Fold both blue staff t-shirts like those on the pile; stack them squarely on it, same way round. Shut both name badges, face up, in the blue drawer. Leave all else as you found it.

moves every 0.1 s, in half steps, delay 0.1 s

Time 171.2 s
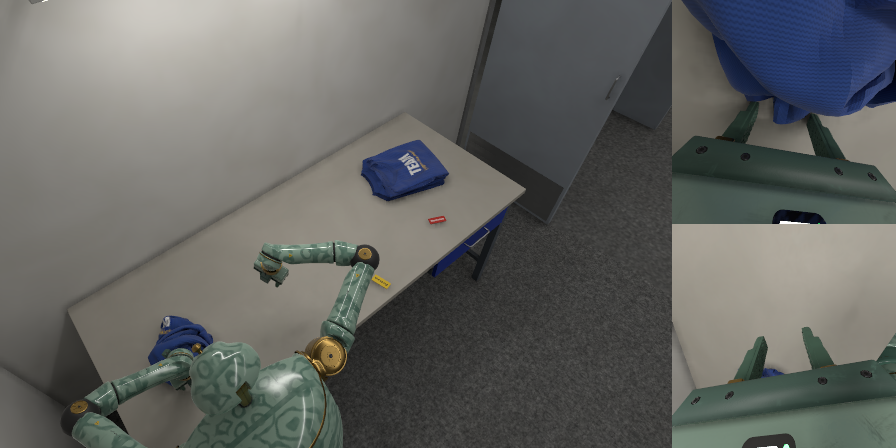C550 R435830461483597519586524454050e517778446 L367878391489599513577500564069e327795335

L500500500500500500481
hold
hold
hold
L502500499500500500481
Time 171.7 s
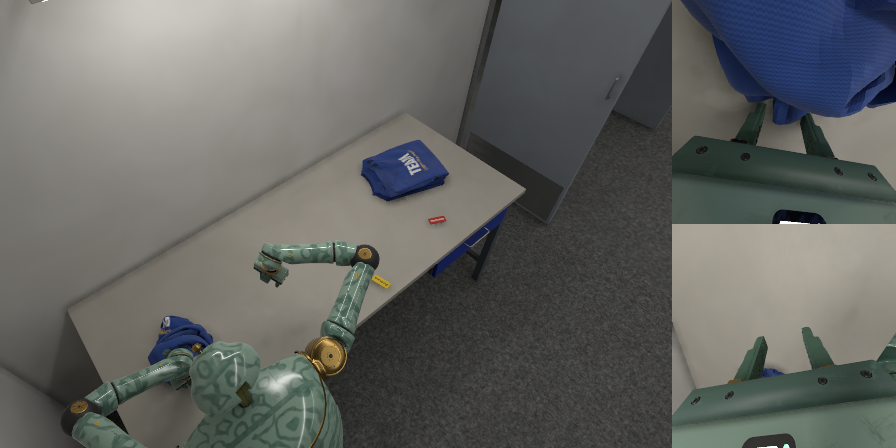C550 R435830461483597519586524454050e517778446 L367878391489599513577500564050e327795335

hold
hold
hold
hold
L500500500
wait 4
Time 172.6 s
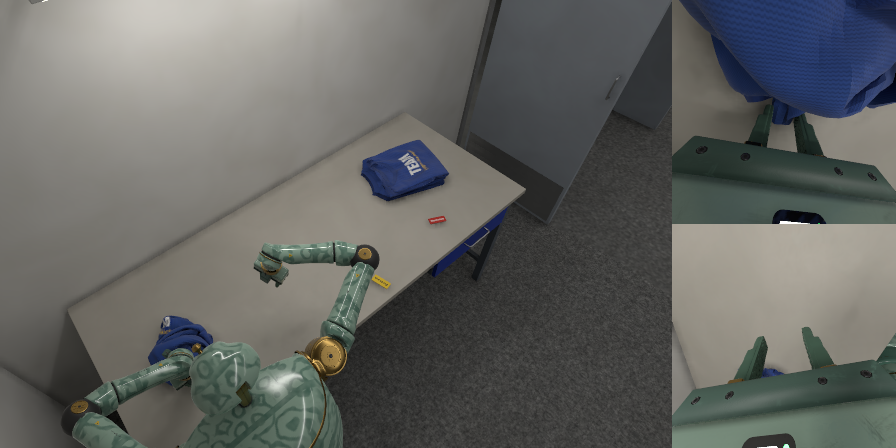C550 R435830461483597519586524454050e517778446 L367879391489599513577500564031e327796335

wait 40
L500498497500500500490
hold
hold
L500500500
hold
hold
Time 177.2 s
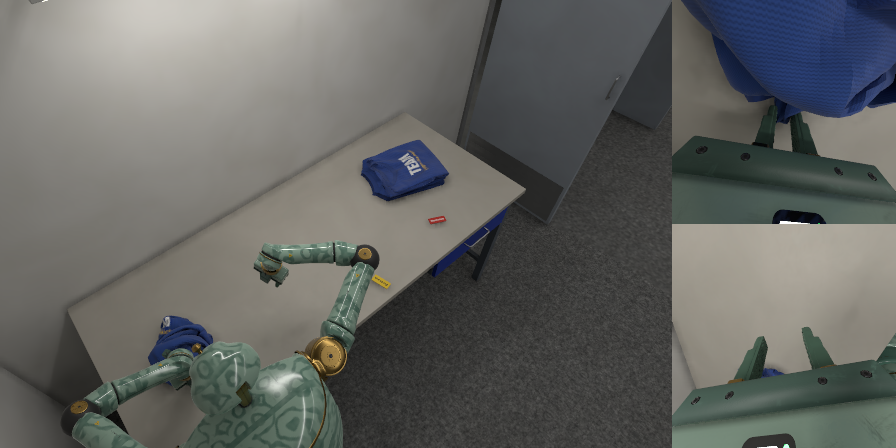C550 R435830461483597519586524454050e517778446 L367879391489599513577500564021e327796335

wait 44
L500498500500500500490
hold
hold
L502500499501500502497
hold
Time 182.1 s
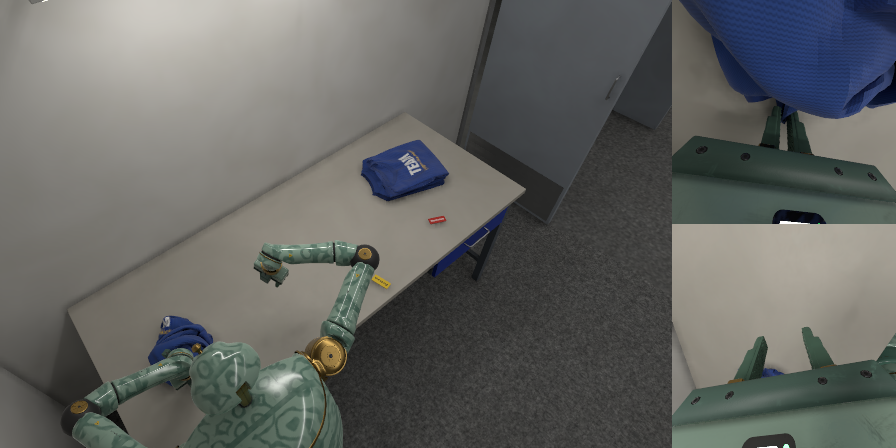C550 R435830461483597519586524454050e517778446 L367879391489598513577500564006e327796335

L502498499500500500504
hold
L500500500500500500495
L499500498500500500495
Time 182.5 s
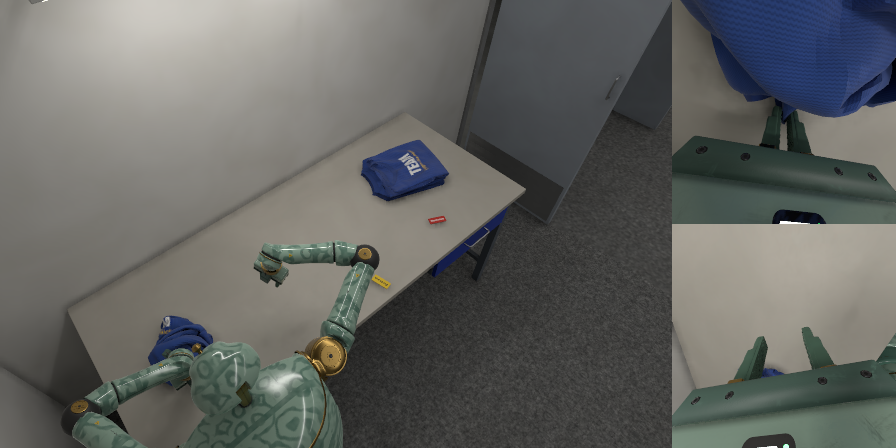C550 R435830461483597519586524454050e517778446 L367879391489598513577500564005e327795335

hold
L500498500
hold
L500498500500500500490
hold
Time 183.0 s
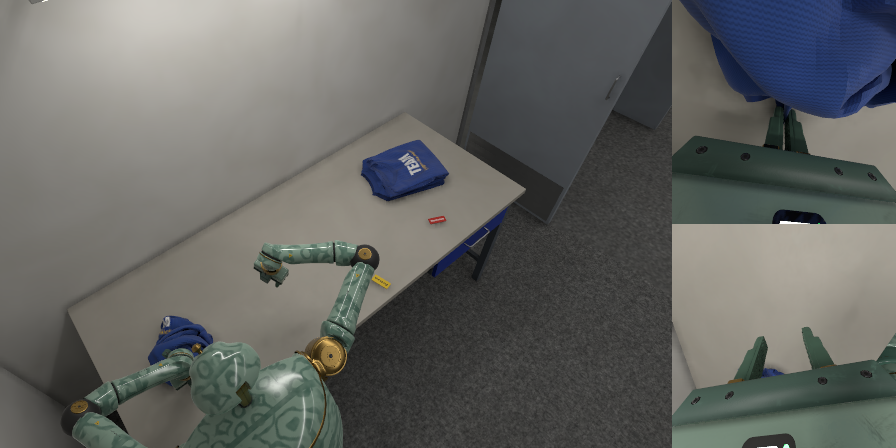C550 R435830461483597519586524454050e517778446 L367879391489599513577500564005e327795335

hold
L502500499
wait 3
L500478500503500500500
L500456500
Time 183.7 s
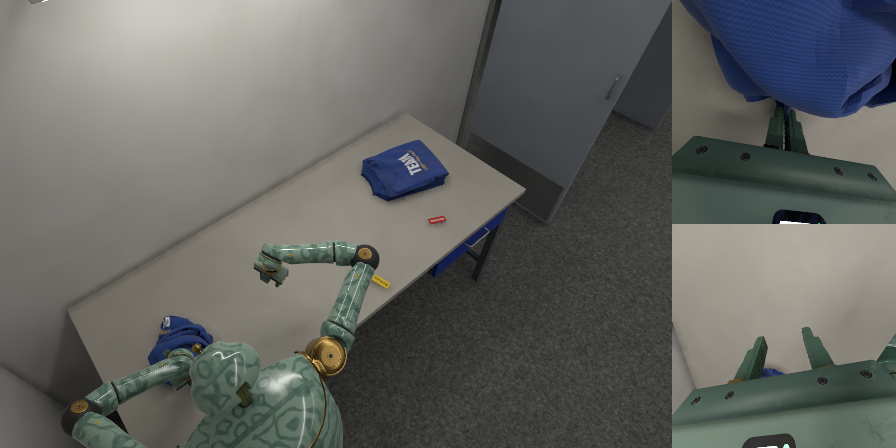C550 R435830461483597519586524454050e517778446 L367877391489598514577500564005e327794335

L499446498501498502500
L498446501502498503500
L498442504
L497440502502500503500
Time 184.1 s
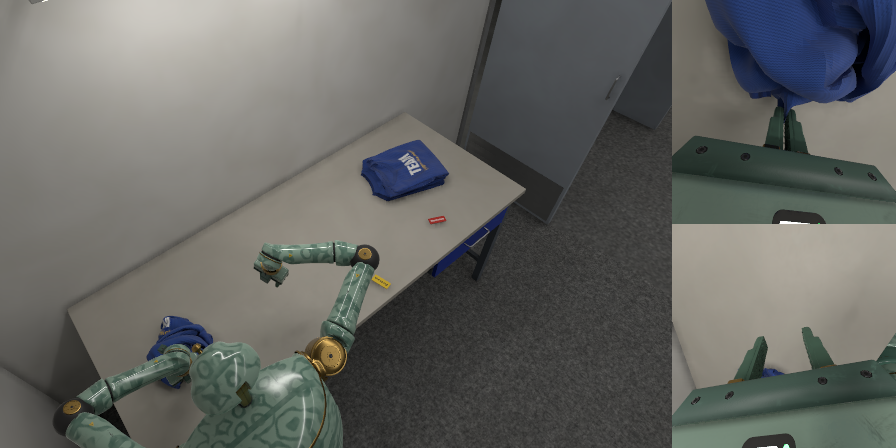C550 R435830461483597519586524454050e517778446 L366865391487598516576500565005e327786333

L497438502506500505500
L496434505512500509500
L494430509513500510500
L492430513511500512500
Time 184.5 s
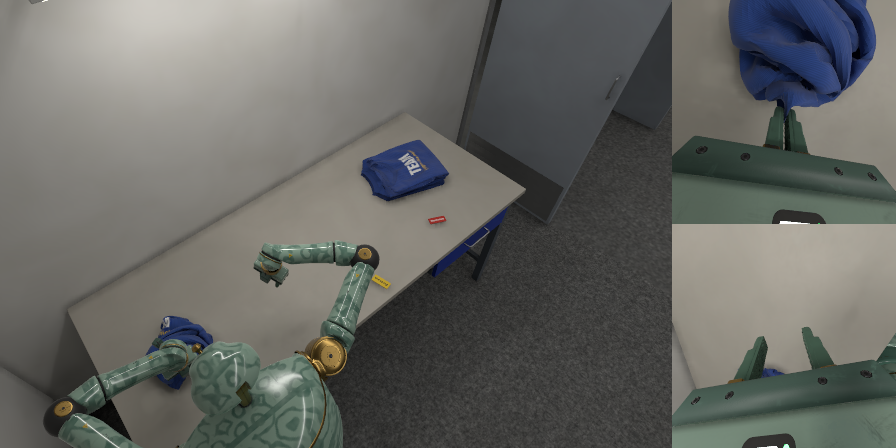C550 R435830461483597519586524454050e517778446 L366851392482596523577499564005e327776331

L489428516512500513500
L489424518514500512500
L489422518513500510500
L487420520514500512500
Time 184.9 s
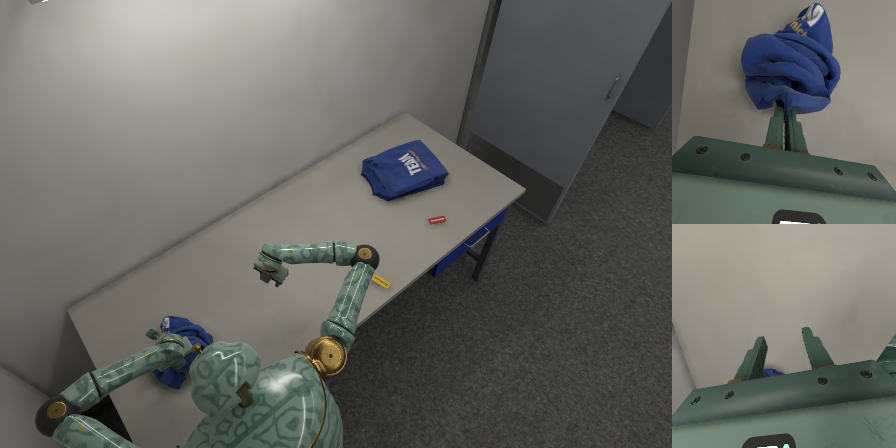C550 R435830461483597519586524454050e517778446 L363834396474591532577500564005e330766328

L487420522514500512500
L487418522514500512500
L487418522513500510500
L487418522513500510500
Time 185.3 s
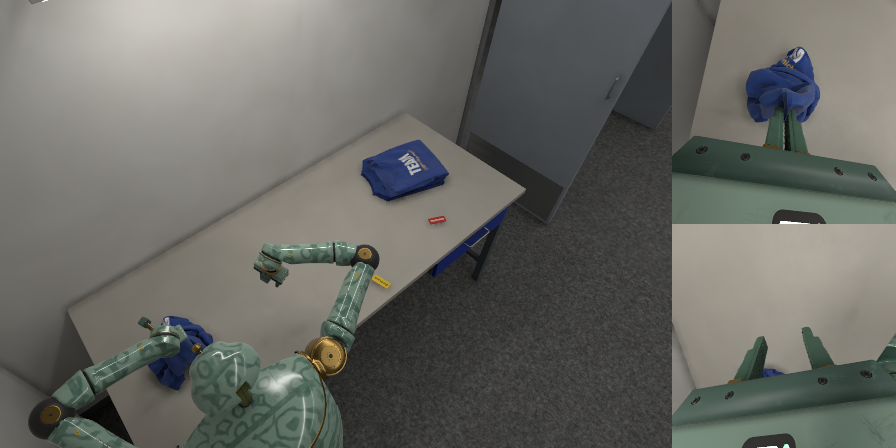C550 R435830461483597519586524454050e517778446 L360817401466585541577500564005e332757325

L488416521514500512500
L490418520514500512500
L492418519514500512500
L490418517514500512500
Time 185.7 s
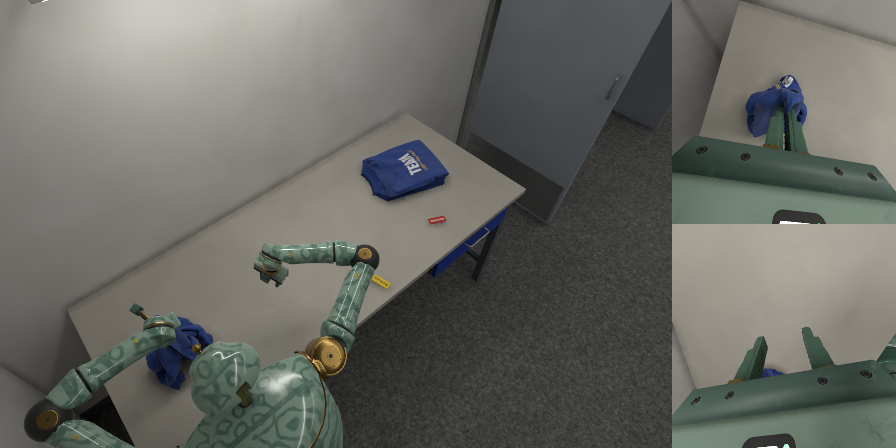C550 R435830461483597519586524454050e517778446 L358799405460577549577500564005e336750322

L492418516514500512500
L494418515513500510500
L494416515513498510500
L495414516513500510500
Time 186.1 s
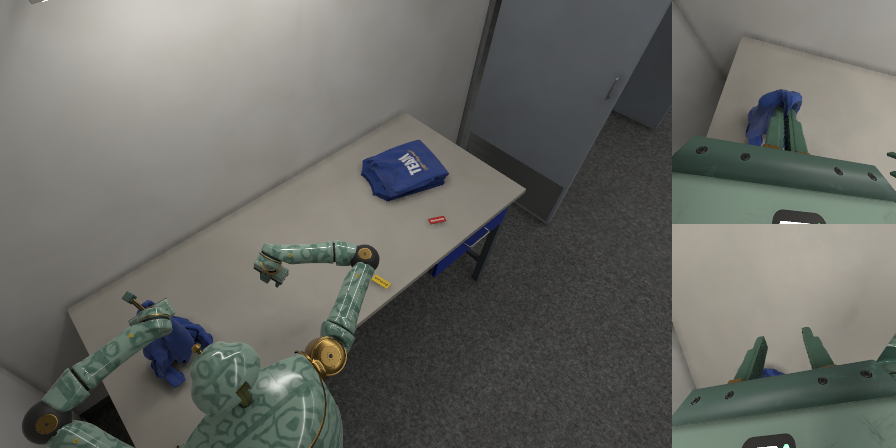C550 R435830461483597519586524454050e517778446 L356781409454569555577500564005e340744320

L496412515513500510500
L496414515513500510500
L496414515514500512500
L495414514514500512500
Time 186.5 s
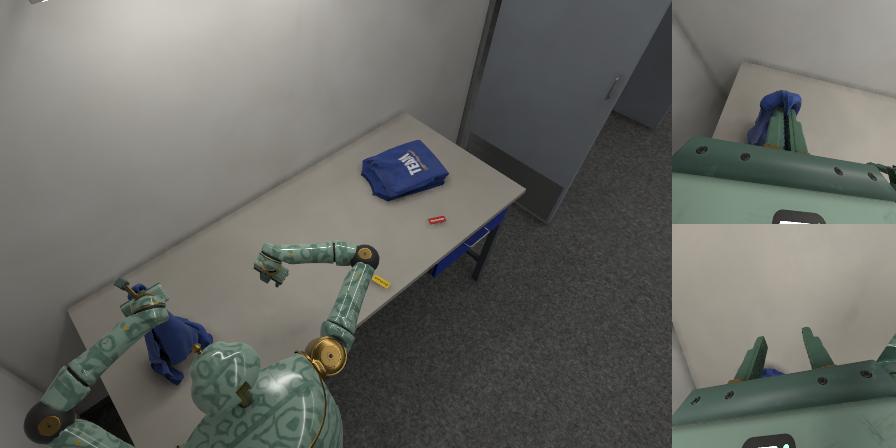C550 R435830461483597519586524454050e517778446 L356763412449560561577500564005e344739319

L497414512513500510500
L500414513513500510500
L501418512513500510500
L500418510514500512500
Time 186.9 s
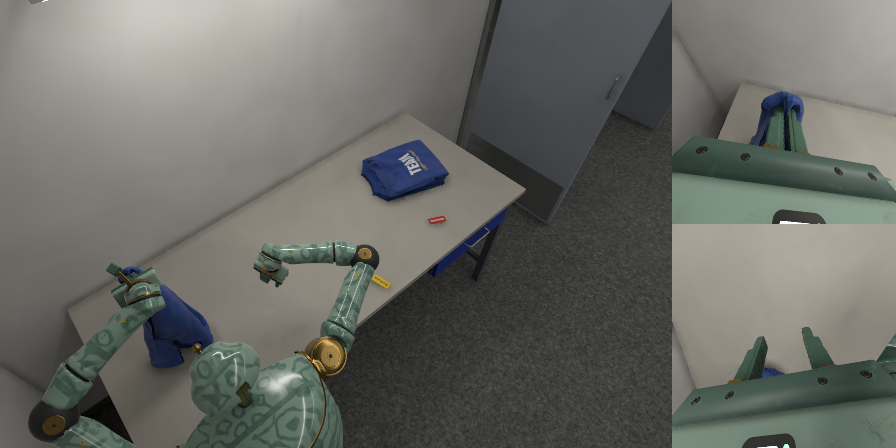C550 R435830461483597519586524454050e517778446 L355745415445551566577500564005e349736319

L502420509514500512500
L505424506513500510500
L506426505512500509500
L506430505512500509500
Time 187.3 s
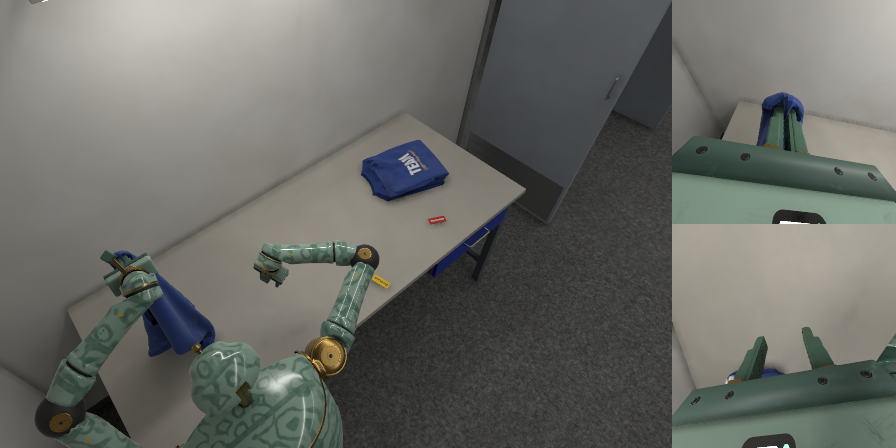C550 R435830461483597519586524454050e517778446 L356728417441540570577500564005e353733321

L506432505510500507500
L508432504509500508500
L507434502509500508500
L508438504510500507500
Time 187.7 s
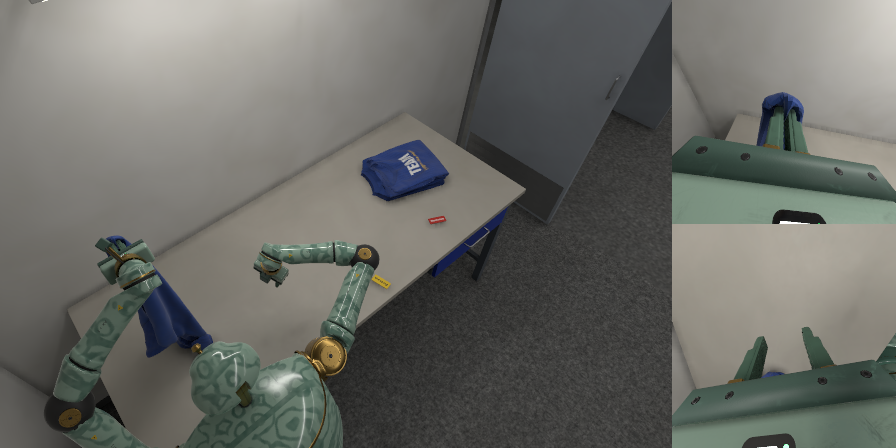C550 R435830461483597519586524454050e517778446 L357714418439533572577500564005e359730323

L506438505510500507500
L506444505508500507500
L506464501
L502486499502500503500
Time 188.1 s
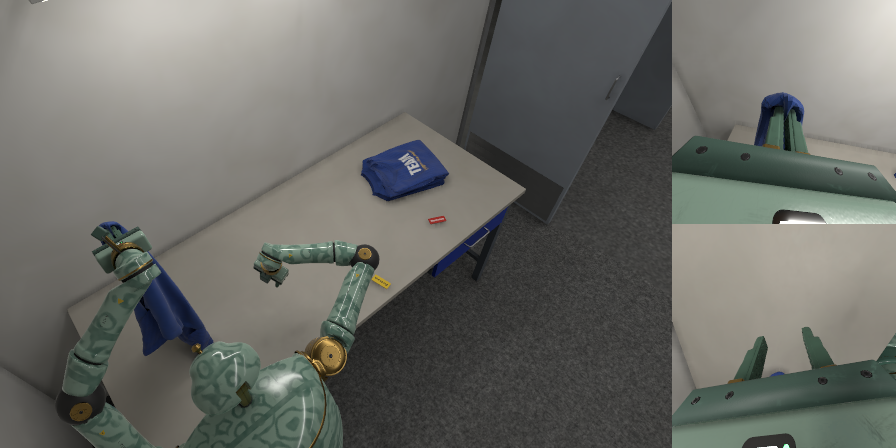C550 R435830461483597519586524454050e517778446 L359703419438527574577500564005e364729325

hold
hold
L502500499
hold
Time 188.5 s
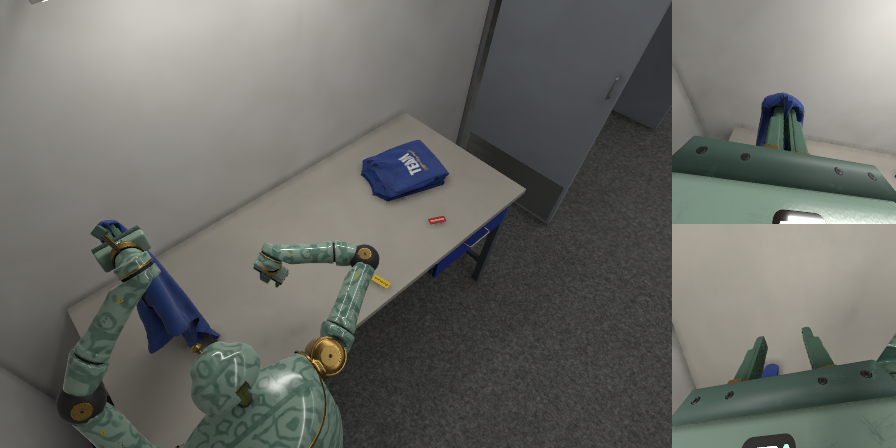C550 R435830461483597519586524454050e517778446 L358703419438526574577500564005e363729325

hold
hold
R502490499e500498500 L503490498e498498504
R502478499e502492499 L504478495503500500500e498490507
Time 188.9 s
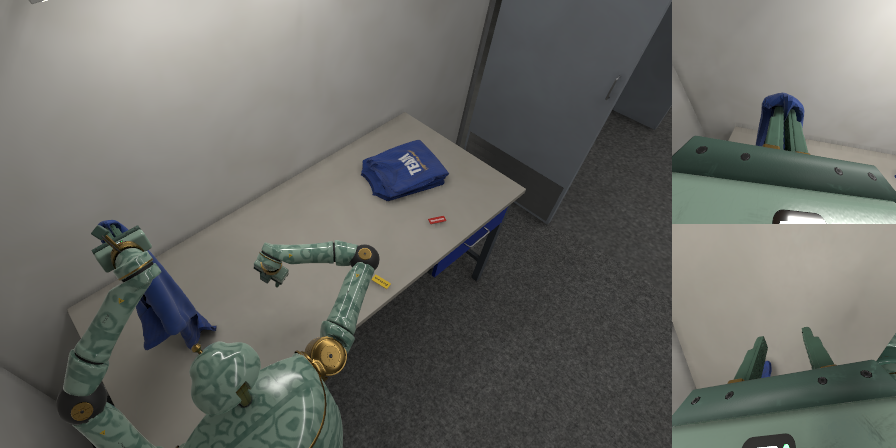C550 R435830461483597519586524454050e517778446 L358703419438526574577500564005e363729326

R502468499e500482497 L505466494e499480506
R502460496e500474497 L504456495e504472505
R500450497501500502500e501466494 L502448496e510466507
R500448497e501464494 L503448498e510466507
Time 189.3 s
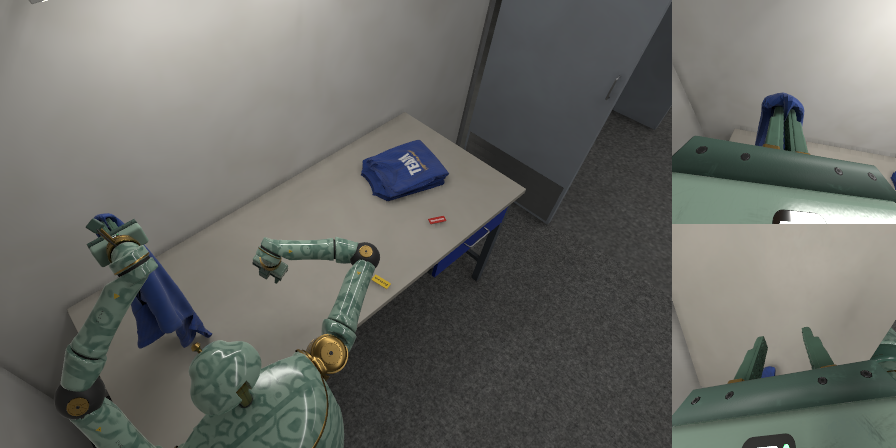C550 R435821461483597519585525454050e517773445 L359693418438526574577500564005e365723327

R500450500e498462494 L502452499e509466506
R500458500e499462496 L500458500e505466504
R502458499e499462496 L499458498e505466504
R502460499e499462496 L500458497e506466501
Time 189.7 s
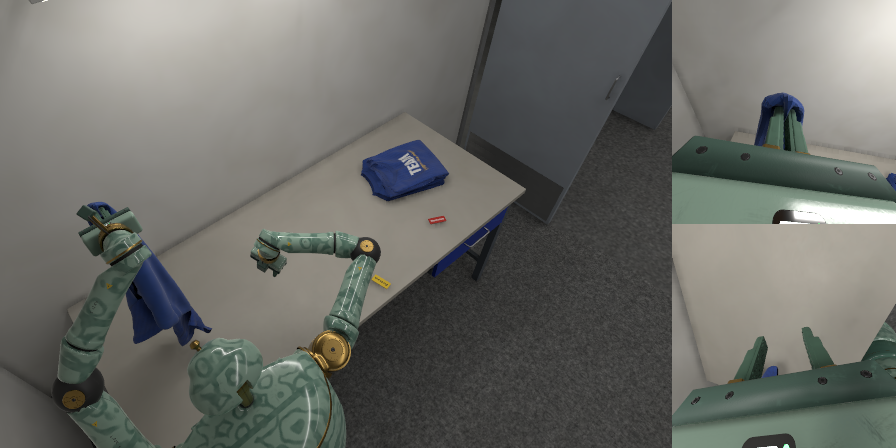C550 R435811461483597519585525454050e517764444 L359684418438525574577500564005e366715328

R500458497e499462496 L502458499e507466502
R499460498e499462496 L502460499e504466502
R500460500e499462496 L500460500e504466502
R500460500e499462496 L500458500e505466504
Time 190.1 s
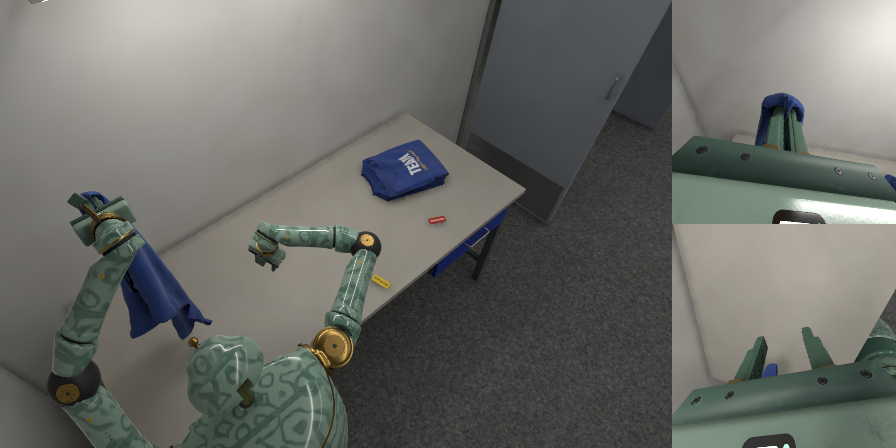C550 R435802461483597519585525454050e517756443 L359675418438525574577500564005e368708328

R500458500e499460496 L500458500e505466504
R500460500e498462497 L499458498e505466504
R502460499e498464497 L499460498e505468504
R502460499e498464497 L500460500e506468505
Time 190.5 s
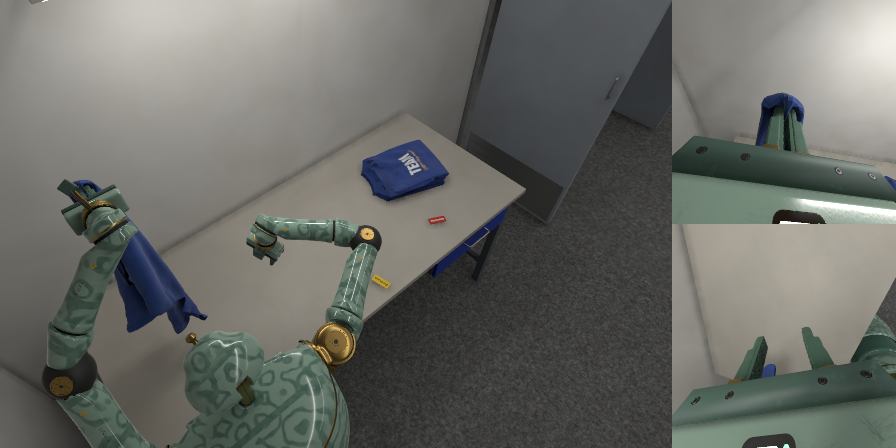C550 R435794461483597519585525454050e516748442 L359666418438526574577500564005e369701329

R500462500e498464497 L501462502e505468506
R500462500e496464498 L500460500e502468506
R499464498e498464497 L499462498e500470507
R499468498e498468497 L500468500e496474508
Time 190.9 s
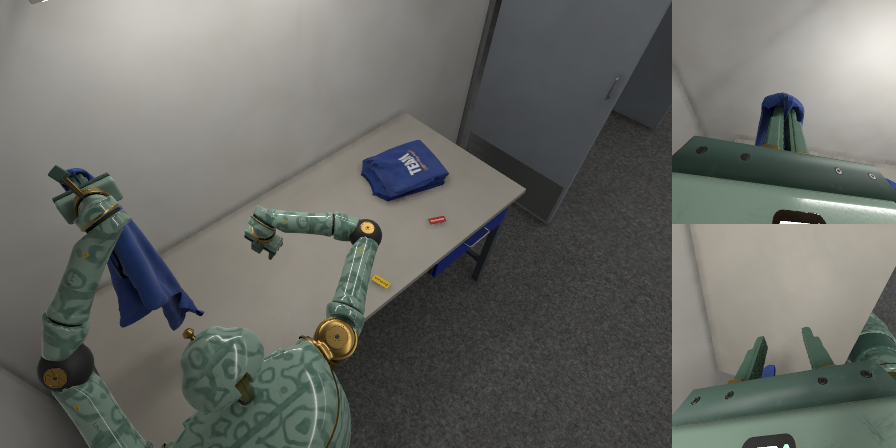C550 R435785461483597519585525454050e516740441 L359658419438526574577500564005e370694331

R502480499499500498500e497478500 L500480500e494484509
L498492501500500500500e494496509
R500498500 Le499504508
hold
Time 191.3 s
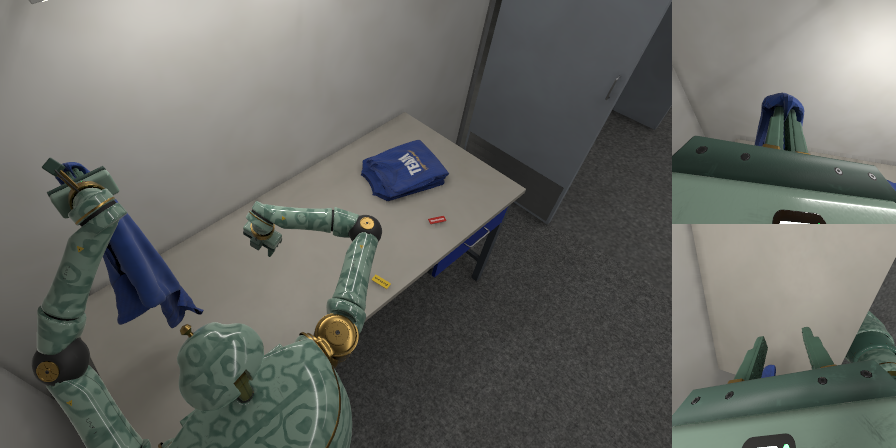C550 R435783461483597519586524454050e516737441 L358656419438526574577500564005e369693332

hold
hold
hold
hold
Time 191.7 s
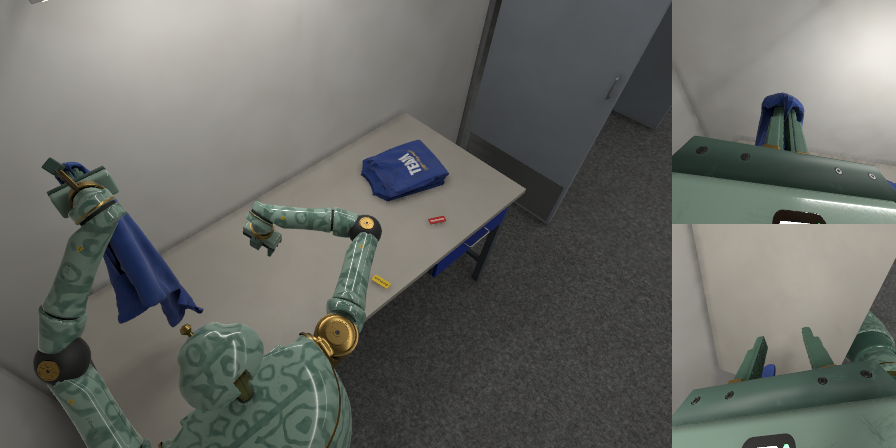C550 R435783461483597519586524454050e516737441 L358656419438526574577500564005e369693333

E498495
E493474
E486442
E478410
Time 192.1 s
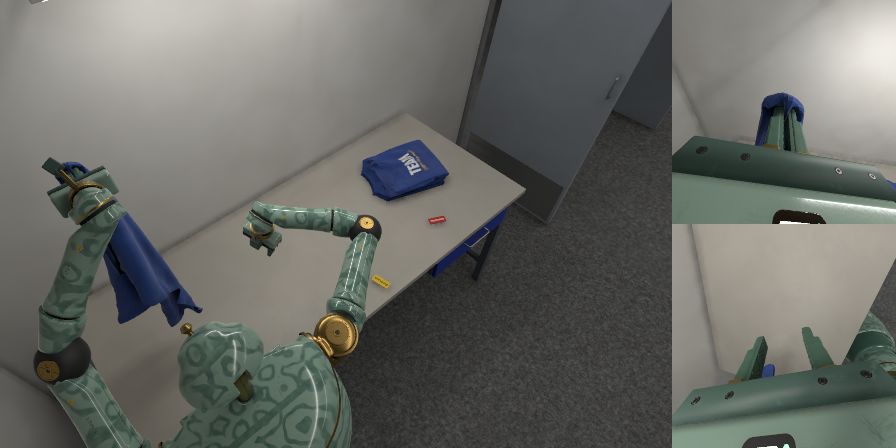C550 R435783461483597519586524454050e516737441 L358656419438526574577500564005e369693333

E474390
E473390
E478409
E486442
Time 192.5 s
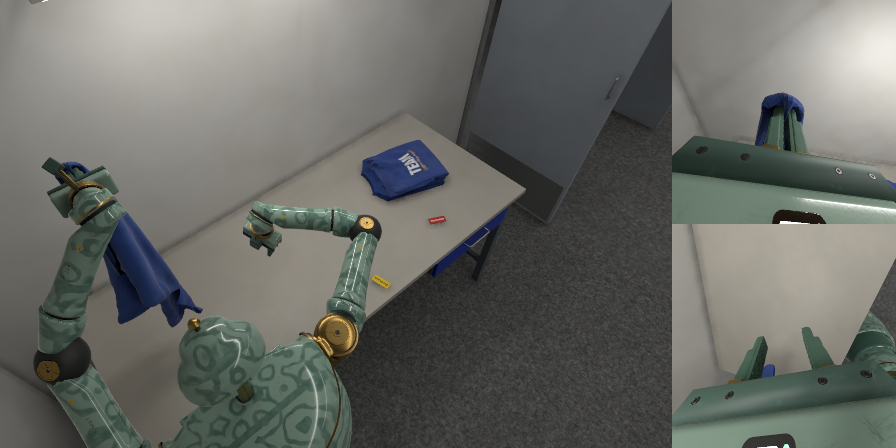C550 R435783461483597519586524454050e516737441 L358656419438526574577500564005e369693333

hold
hold
hold
hold
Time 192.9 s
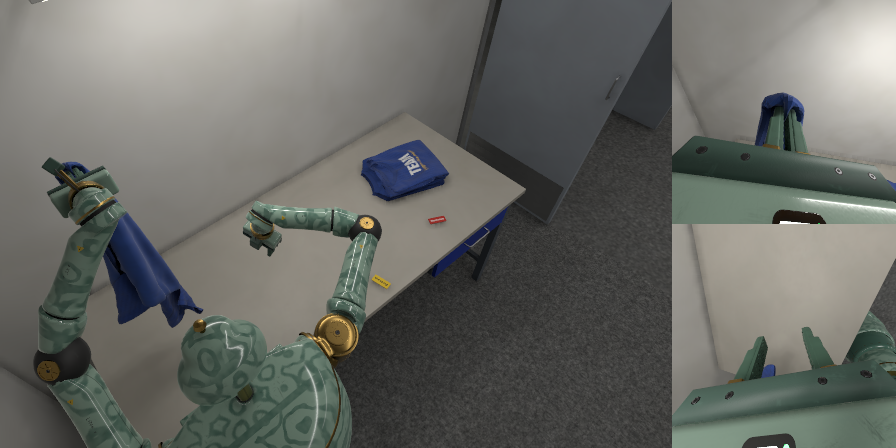C550 R435783461483597519586524454050e516737441 L358656419438526574577500564005e369693333

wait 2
E500502
E500519
E500548
E500577
E500591
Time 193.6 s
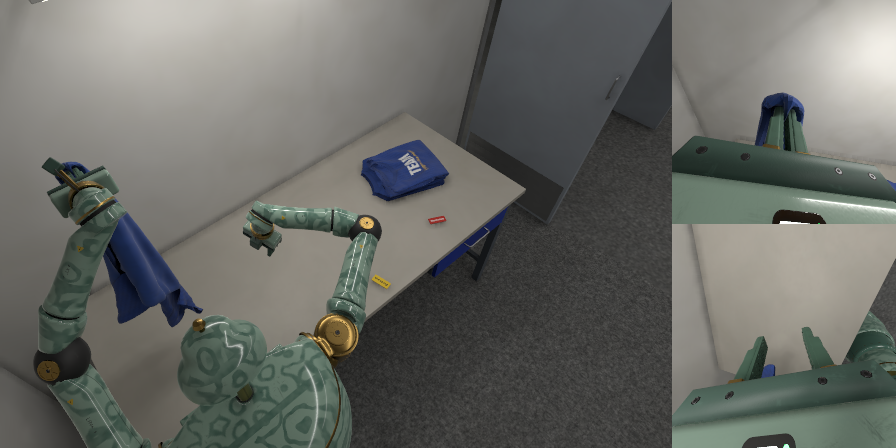C550 R435783461483597519586524454050e516737441 L358656419438526574577500564005e369693333

E500583
E500555
hold
hold
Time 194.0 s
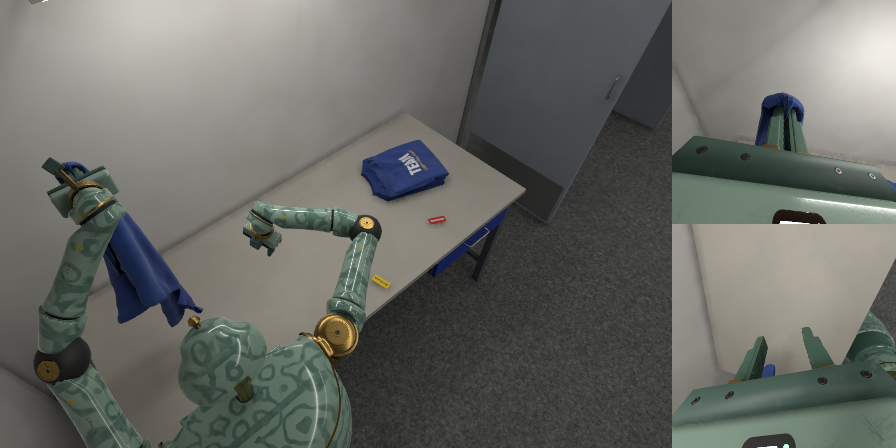C550 R435783461483597519586524454050e516737441 L358656419438526574577500564005e369693333

hold
hold
hold
hold
R500500497494506509500
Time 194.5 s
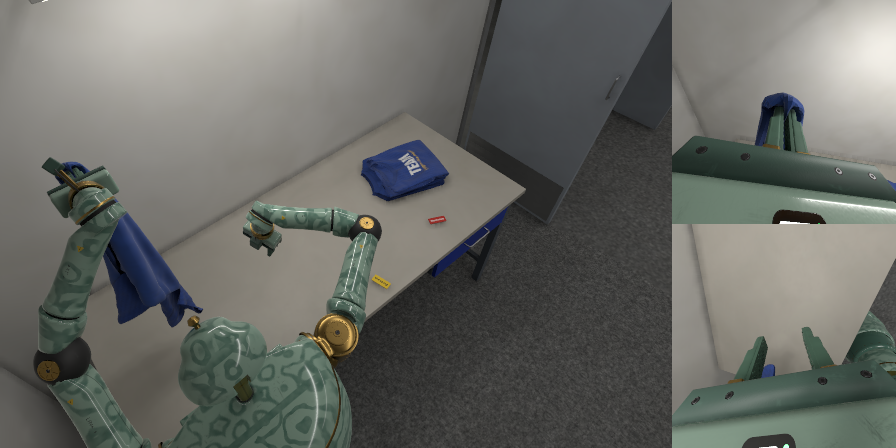C550 R435783461483597519586524454050e516737441 L358656419438526574577500564005e369693333

R501498496486512517500
R501498496480514520500
R498498493480516520500
R494500492482516521500
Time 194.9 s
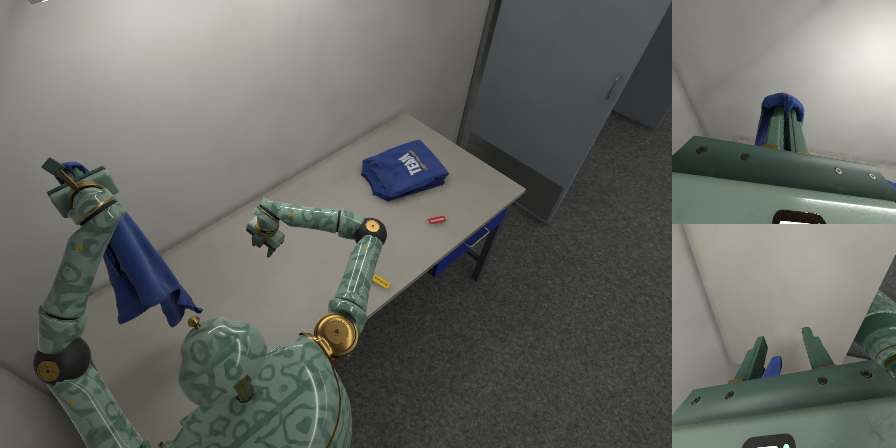C550 R435783460472595509577528442050e521740440 L358656419438526574577500564005e369693333

R493500490482514521500 L500498497
R491500489482514521500
R491498489482514519500
R490498487482514519500
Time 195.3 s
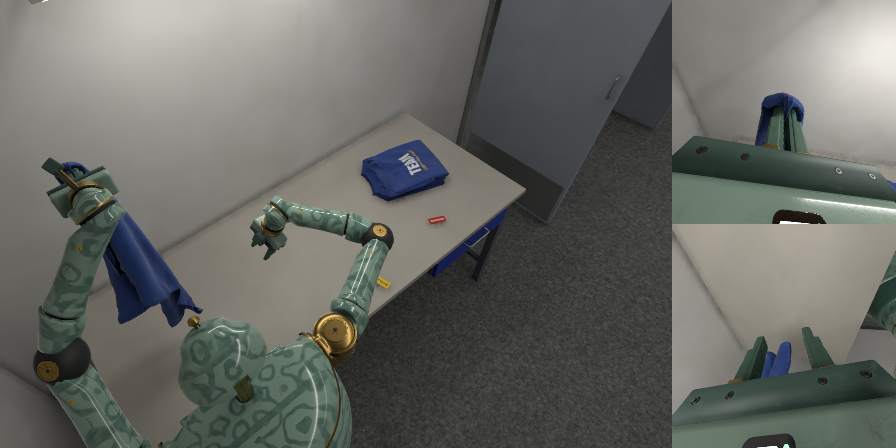C550 R433783458458591501565531431050e525744438 L358656419438526574577500564005e369693332

R489498489482516521500
R487498487482516521500
R487500487482514521500
R487500487480514520500
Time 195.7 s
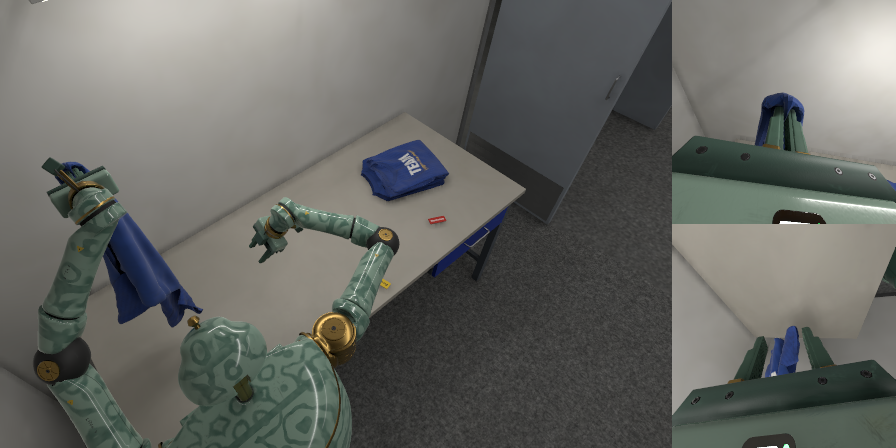C550 R430783456444583495552530420050e529746437 L358656419438526574577500564005e369693332

R486498486480514520500
R484498485483514520500
R484498485482514521500
R484498485481510523500
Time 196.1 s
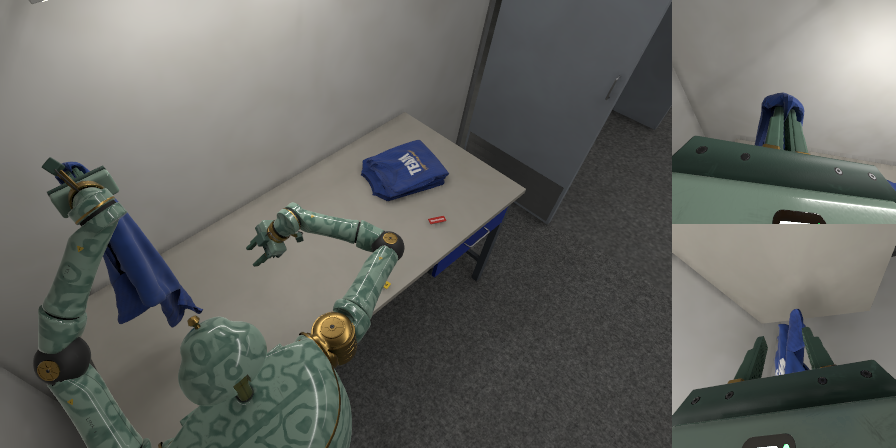C550 R427783453431572491538525411050e533749435 L358656419438526574577500564005e369693332

R483500483482506524503
R479500482482504524500
R476498482481504526500
R473498479482504527500
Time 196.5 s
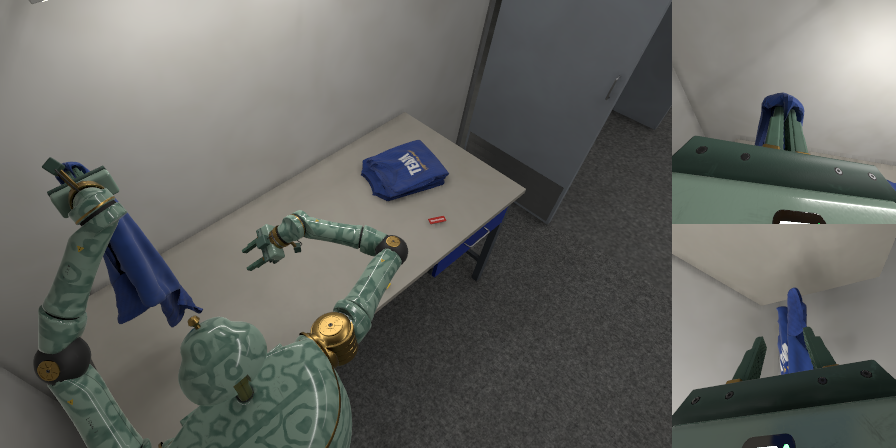C550 R422783449419556484531518407053e535752433 L358656419438526574577500564005e369693332

R471500478482504527500
R469500478481504526500
R466500475481504526500
R464498474482504524500
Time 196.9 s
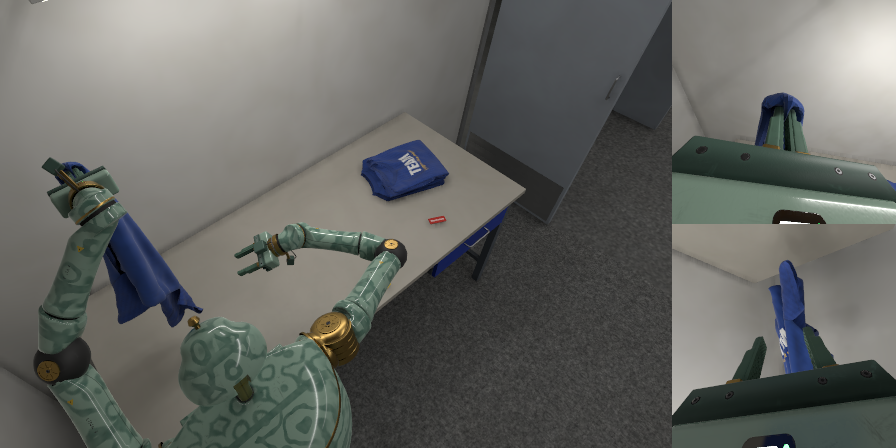C550 R415783445409537480525510404053e534756433 L358656419438526574577500564005e369693332

R464498474482504524503
R461498474481504526500
R463500475482504524500
R479500485490504516500
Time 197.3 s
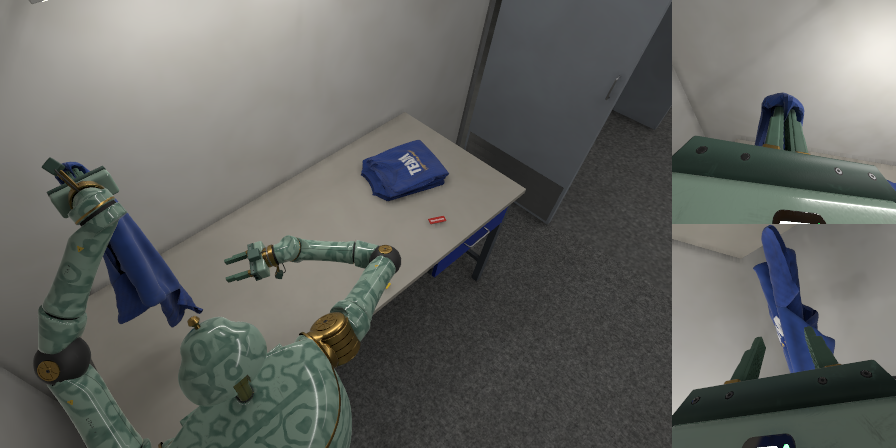C550 R407783439404517479522501402056e530766434 L358656419438526574577500564005e369693332

R493500493
R500498497
R501498499500500500500
hold
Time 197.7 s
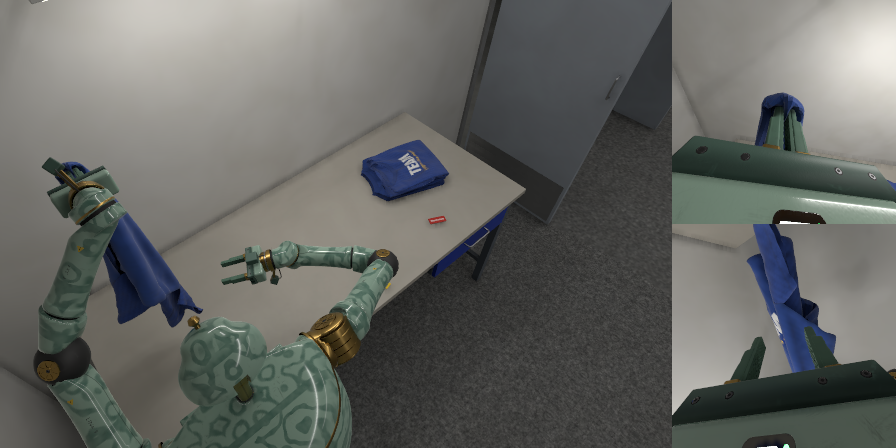C550 R406783439403514480520500402056e529767433 L358656419438526574577500564005e369693333

hold
hold
hold
R499498499
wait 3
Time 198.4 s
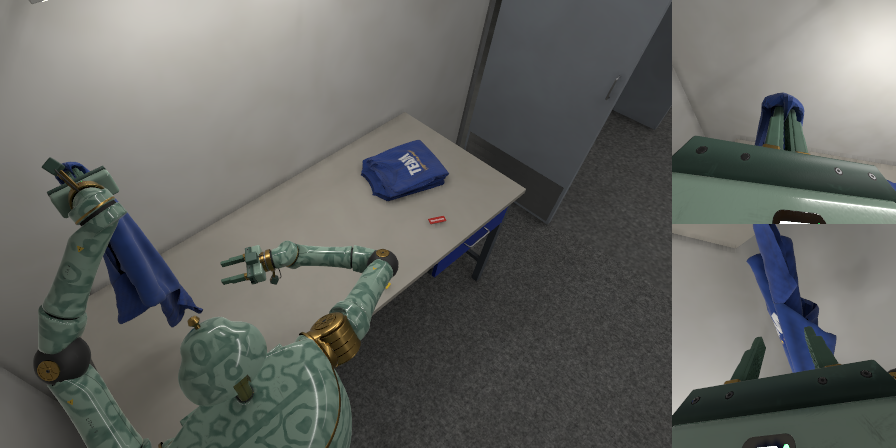C550 R406783439403514480520500402056e529767433 L358656419438526574577500564005e369693332

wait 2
R496502485500508497503 L496506504500496500500
R491504472500516497505 L490514510500494500500
R491502466500520497500 L489520511500492500500
R488500466500520497503 L487518510501492501500
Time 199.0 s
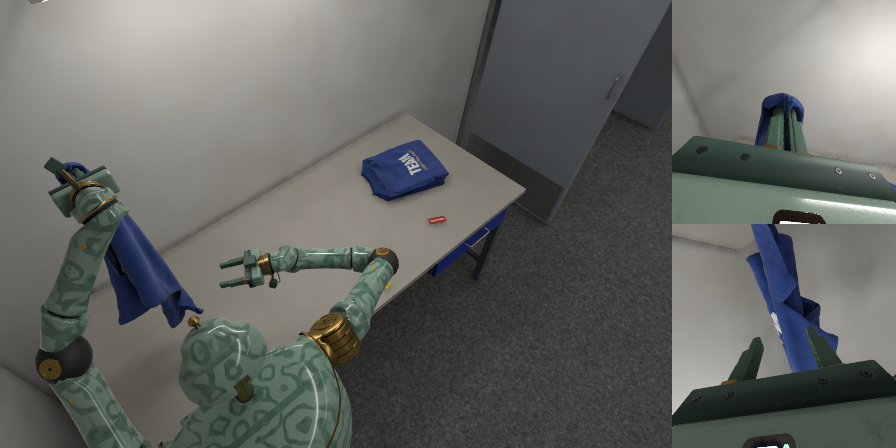C550 R404784435402516487513500401061e529763434 L357658421436526572575500566005e369694334

R487498468500520497500 L486518512501492501500
R487502468499522496503 L486520512500494500500
R485504469500522494500 L487520513500494500500
R483504469501520493503 L489518511500492500500
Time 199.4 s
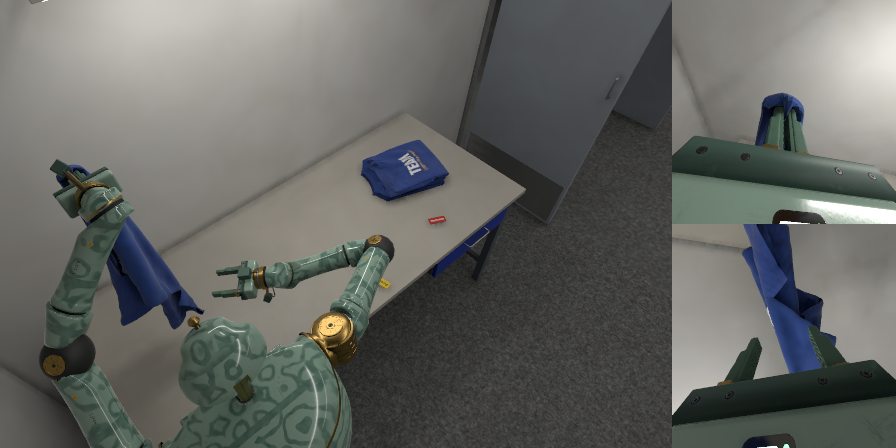C550 R401784428402518503497499400067e522753439 L354662423432526569571500570005e369696336

R483504469501520496500 L489518511500492500500
R480502469501520496503 L489518511501492501500
R477500469501520496500 L487520513501492501500
R474498469500520497503 L486520512500492500500
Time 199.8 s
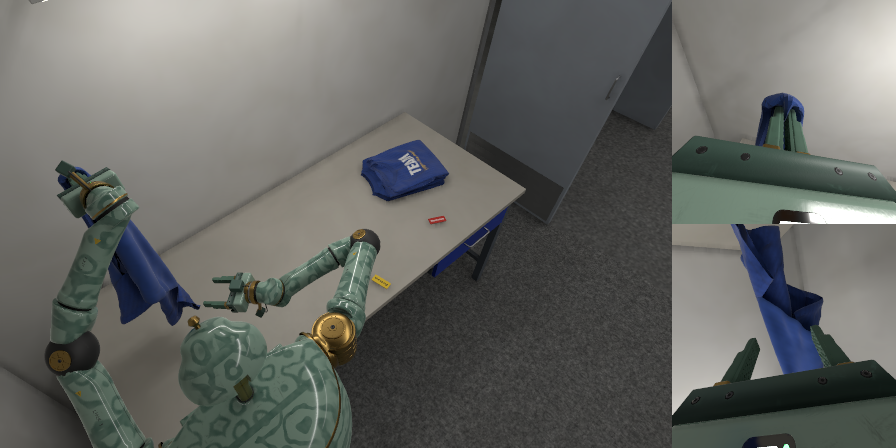C550 R397784421404521517482500402073e510754443 L352667427428526565567500574005e370698339

R473498468499522499500 L486520512500492500500
R473498468500522497503 L489518511500492500500
R471498466501520499500 L489520511500492500500
R470496465500520500503 L487520513501494501500
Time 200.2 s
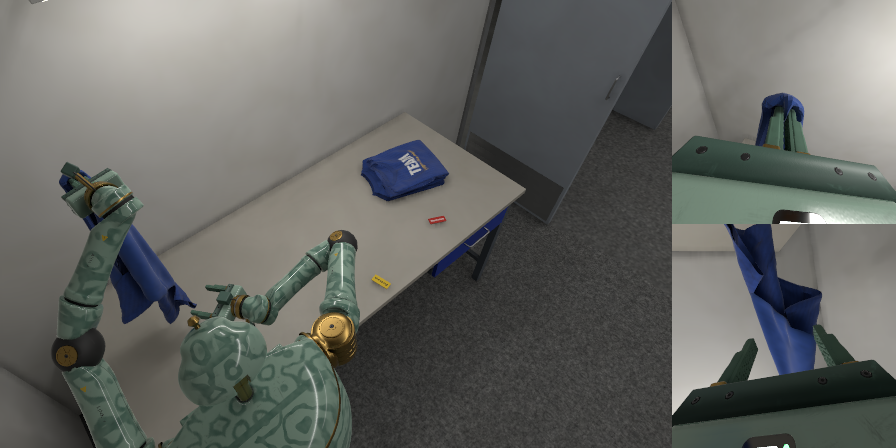C550 R391784414408523532467500406079e492760443 L348671429424526560562500578005e371700341

R468494467500522500500 L489520514501494501500
R466494467500522497503 L489520511500492500500
R464494465500520497500 L489520511500492500500
R466494467501518499500 L489518511500494500500
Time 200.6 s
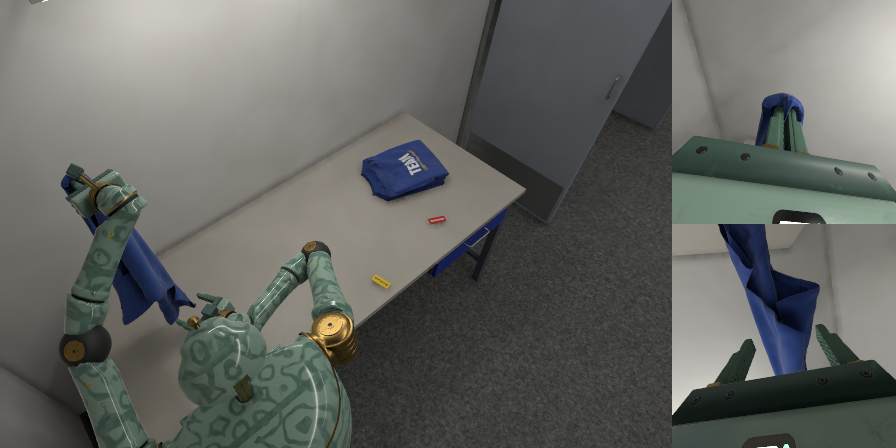C550 R383784407414524546453500412085e472769438 L346676433421526556558500581005e373702344

R478496479500512500500e449524472 L494510506501496501500
hold
L501498499
hold
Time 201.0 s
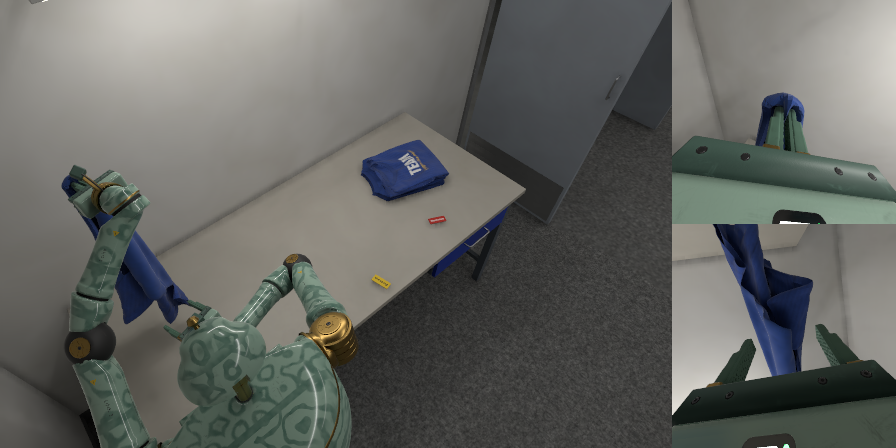C550 R379783403418525551447500415085e466773434 L344678434420525554556500583005e373703345

hold
hold
hold
hold
